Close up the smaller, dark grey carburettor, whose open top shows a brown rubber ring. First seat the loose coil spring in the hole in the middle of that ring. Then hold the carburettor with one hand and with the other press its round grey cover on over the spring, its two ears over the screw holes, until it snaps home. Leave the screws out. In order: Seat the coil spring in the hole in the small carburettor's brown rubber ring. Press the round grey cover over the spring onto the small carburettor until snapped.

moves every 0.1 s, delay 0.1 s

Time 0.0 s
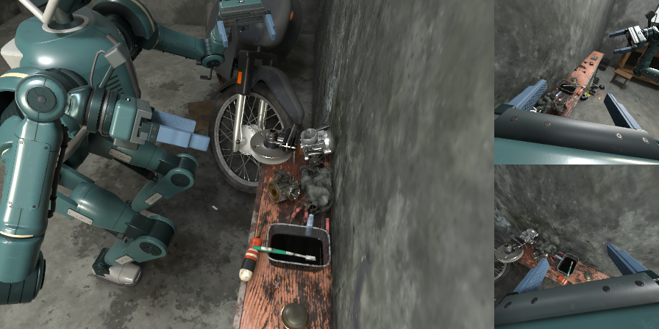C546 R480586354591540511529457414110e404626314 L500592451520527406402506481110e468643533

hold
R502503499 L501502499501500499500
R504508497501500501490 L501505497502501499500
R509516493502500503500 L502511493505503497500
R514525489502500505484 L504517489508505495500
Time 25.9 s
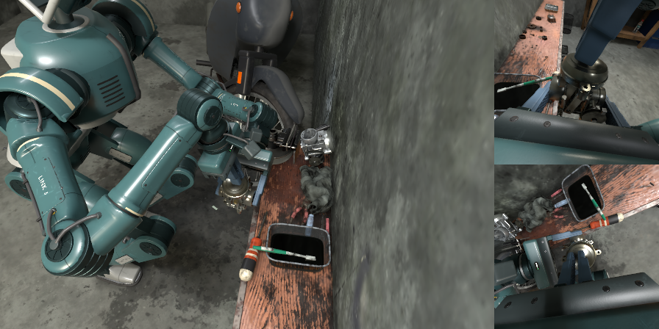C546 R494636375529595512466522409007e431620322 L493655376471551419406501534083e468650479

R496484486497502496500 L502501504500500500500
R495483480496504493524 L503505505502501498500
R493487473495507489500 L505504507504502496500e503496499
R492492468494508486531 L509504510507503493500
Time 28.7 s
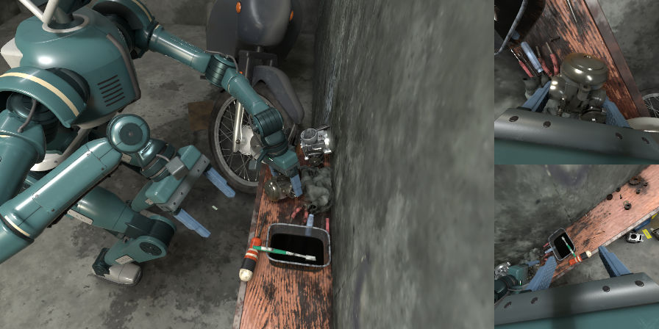C546 R486626344565574481452521415080e395609310 L529680406530594483448531580083e480632483

L500500500500500500500
hold
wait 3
L500500500
L500501500
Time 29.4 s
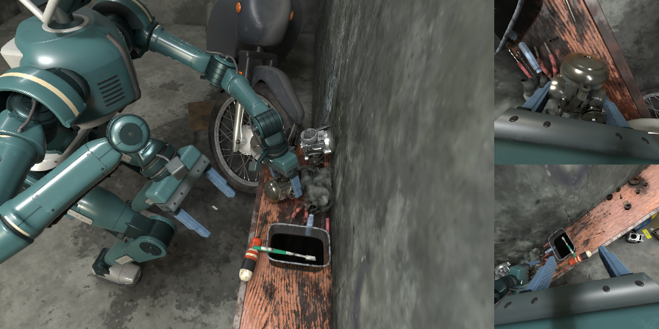C546 R486626344565574481452521415080e395609310 L529680406530594483448531580083e480632483

L500503500
L500503500
hold
L500502500500500500512
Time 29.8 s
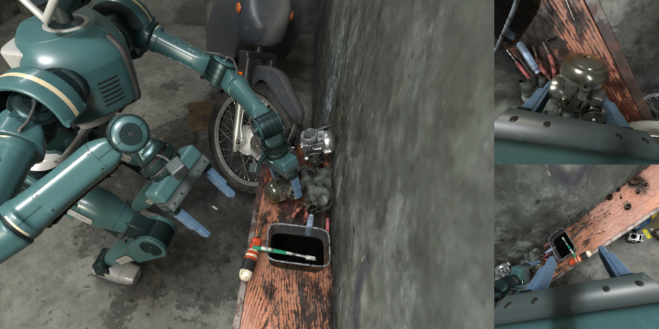C546 R486626344565574481452521415080e395609310 L529682406530594483448531580083e479633483

hold
hold
hold
hold
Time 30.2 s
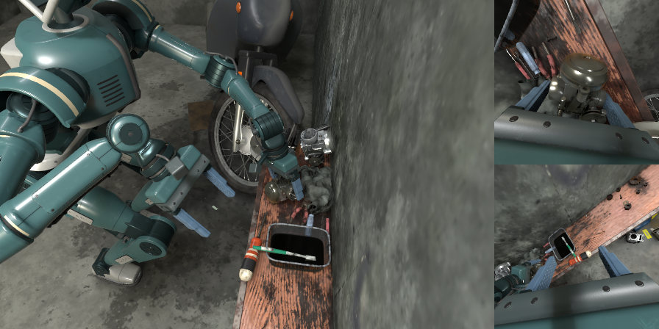C546 R486626344565574481452521415080e395609310 L529682406530594483448531580095e479633483

hold
L499497501
L498493501
L496487502
L494482503
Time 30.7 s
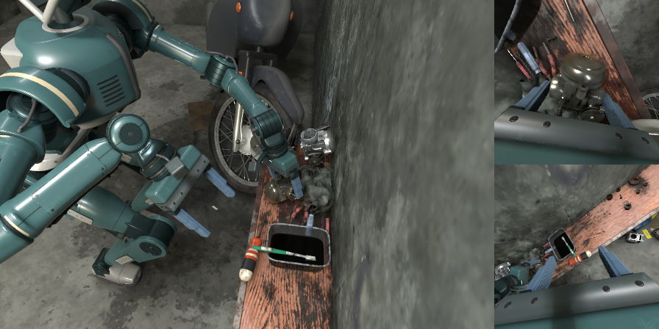C546 R486626344565574481452521415080e395609310 L529680407530594483448531580095e480633483

L490474505
L486467506500500500506e505493510
L482462506
L479460506500500500510
